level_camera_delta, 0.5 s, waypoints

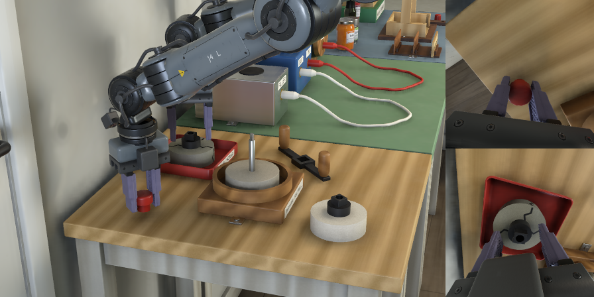R -81 583 1422, 0 100 0, 100 0 5, 62. L -159 614 1185, 0 100 0, 87 0 50, 33. Base. Camera 647, -1 40 92, 100 3 0

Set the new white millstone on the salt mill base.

R540418457500486501500 L500500500500500500467
